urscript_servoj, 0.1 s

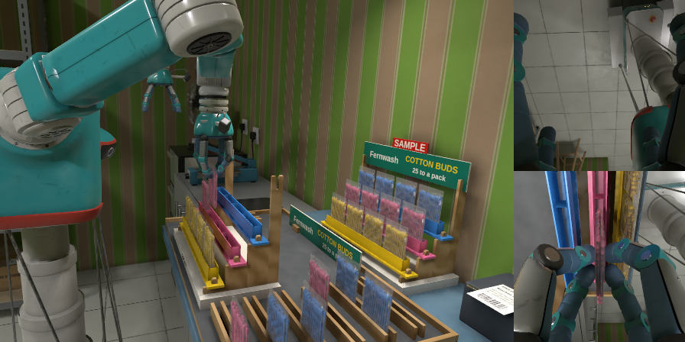R joints 107 74 -91 129 -70 78 123, 347 -232 210, 0 -1 -100, -64 77 -1, 11, tips 0 -12 123, 13 0 123, 0 13 123, -12 0 123. L joints 97 80 -58 122 -59 103 18, 333 269 321, 0 0 -100, 62 -78 0, 126, tips 0 73 123, 73 0 123, 0 -73 123, -73 0 123. Torso joints 440. Base. Camera 108 -936 372, 43 88 -21, 90 -43 3
servoj([1.8724, 1.2919, -1.5840, 2.2485, -1.2300, 1.3672, 2.1457]) # right
rq_move(232) # right
set_thumb([0.000, -0.012, 0.123]) # right
set_index([0.013, 0.000, 0.123]) # right
set_middle([0.000, 0.013, 0.123]) # right
set_ring([-0.012, 0.000, 0.123]) # right
servoj([1.6888, 1.3982, -1.0119, 2.1343, -1.0307, 1.7922, 0.3076]) # left
rq_move(0) # left
set_thumb([0.000, 0.073, 0.123]) # left
set_index([0.073, 0.000, 0.123]) # left
set_middle([0.000, -0.073, 0.123]) # left
set_ring([-0.073, 0.000, 0.123]) # left
set_torso([0.440])
set_base([0.000, 0.000, 0.0000])

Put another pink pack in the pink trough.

servoj([1.8637, 1.2904, -1.5874, 2.2527, -1.2413, 1.3574, 2.1486]) # right
rq_move(255) # right
set_thumb([0.000, -0.008, 0.121]) # right
set_index([0.006, 0.000, 0.120]) # right
set_middle([0.000, 0.007, 0.120]) # right
set_ring([-0.006, 0.000, 0.120]) # right
